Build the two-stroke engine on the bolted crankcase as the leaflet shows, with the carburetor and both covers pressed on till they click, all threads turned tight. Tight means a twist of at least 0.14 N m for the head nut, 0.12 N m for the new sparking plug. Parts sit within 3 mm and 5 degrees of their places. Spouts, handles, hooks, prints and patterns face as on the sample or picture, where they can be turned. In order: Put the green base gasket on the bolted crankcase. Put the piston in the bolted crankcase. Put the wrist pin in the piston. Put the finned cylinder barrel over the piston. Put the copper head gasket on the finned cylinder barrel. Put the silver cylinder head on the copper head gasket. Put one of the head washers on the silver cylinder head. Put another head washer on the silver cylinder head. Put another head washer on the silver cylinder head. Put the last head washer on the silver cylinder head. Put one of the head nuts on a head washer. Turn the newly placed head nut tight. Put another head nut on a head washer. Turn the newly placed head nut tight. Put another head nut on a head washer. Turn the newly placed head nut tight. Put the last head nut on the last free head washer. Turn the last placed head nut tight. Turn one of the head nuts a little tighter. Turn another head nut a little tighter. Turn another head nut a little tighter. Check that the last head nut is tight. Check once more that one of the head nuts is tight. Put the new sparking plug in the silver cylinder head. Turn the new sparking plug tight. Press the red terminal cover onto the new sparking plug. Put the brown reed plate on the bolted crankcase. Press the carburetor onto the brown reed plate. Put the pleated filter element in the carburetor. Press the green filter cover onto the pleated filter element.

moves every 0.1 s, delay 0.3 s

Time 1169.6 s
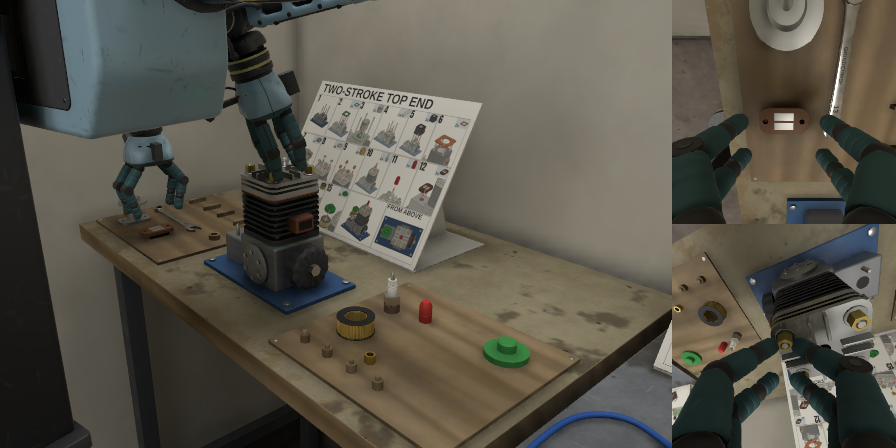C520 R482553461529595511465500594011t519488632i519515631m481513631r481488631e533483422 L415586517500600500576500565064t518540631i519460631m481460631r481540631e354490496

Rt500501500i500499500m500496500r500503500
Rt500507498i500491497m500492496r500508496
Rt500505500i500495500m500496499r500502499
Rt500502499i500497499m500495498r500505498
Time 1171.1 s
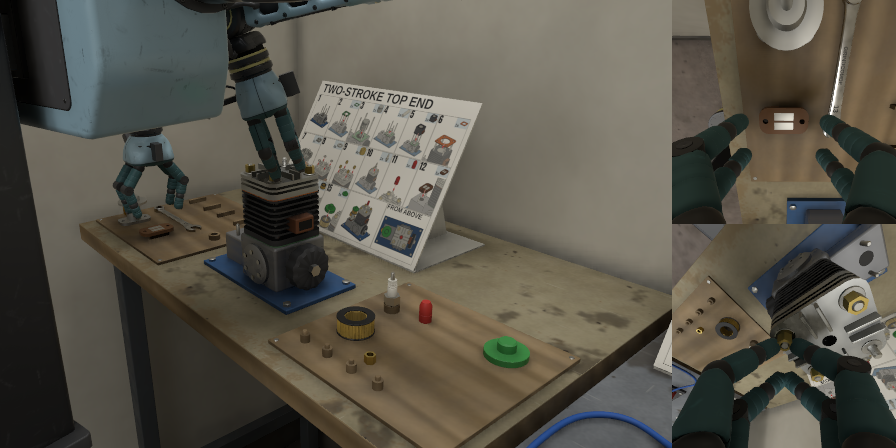C520 R482553460531595500499500600007t519489631i519513631m481506631r481495631e531485423 L415586517500600500576500565064t518540631i519460631m481460631r481540631e354490496

R494499494500571500500
R493499495500571500500
R493500497500572500500
R493500499500572500500
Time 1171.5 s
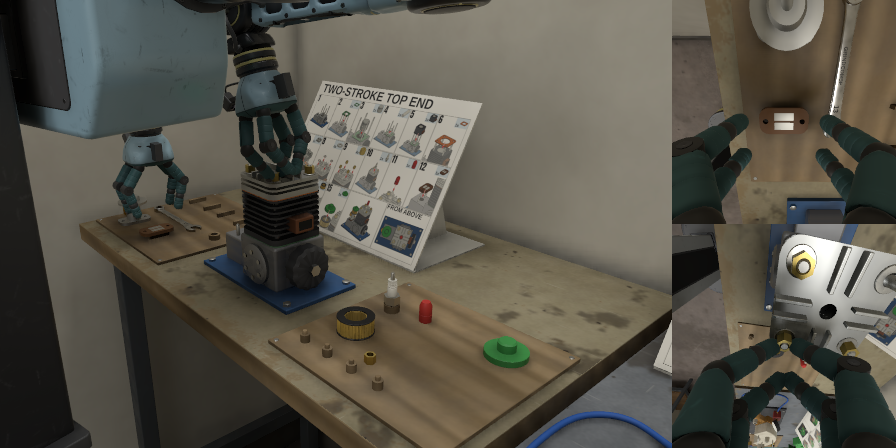C520 R481553457522595478571500571007t518489631i519513631m481506631r481495631e530489424 L415586517500600500576500565064t518540631i519460631m481460631r481540631e354490496

R493500500500572500500
R494499502500572500500
R495499503500569500500
R496499504500565500500
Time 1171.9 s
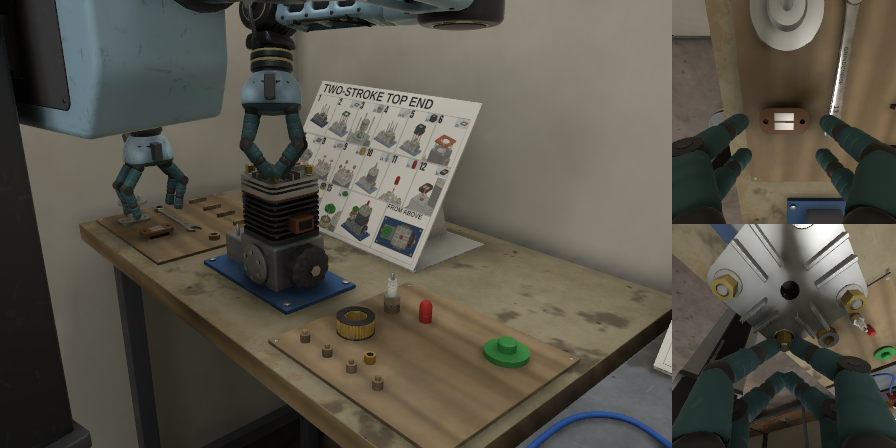C520 R478553456498595469600500494007t518489631i519512631m481506631r481495631e533494421 L415586517500600500576500565064t518540631i519460631m481460631r481540631e354490496

R498499504500556500500
R499499504500544500500e512500485
R500499502500530500500e508496491
R501499501500517500500
